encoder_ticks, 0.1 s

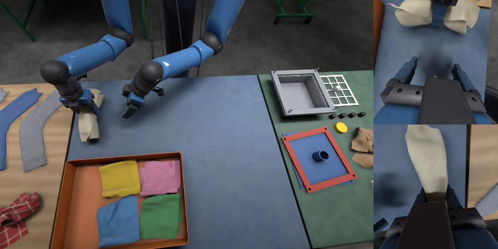R joints 25 1 112 3 -108 -30, 424 -360 55, 11 1 -99, 11 -99 0, 44. L joints -45 11 98 19 -81 -41, 397 -204 80, 9 -55 -83, -100 -6 -7, 91. Torso joints 682. Base. Camera 738 10 704, -39 5 -92, 0 100 6
2328,2065,3323,2085,816,1711,44,1536,2176,3159,2267,1130,1579,91,682,0,0,2048

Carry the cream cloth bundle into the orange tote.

2327,2065,3324,2085,815,1713,41,1536,2176,3159,2267,1130,1579,91,682,0,0,2048
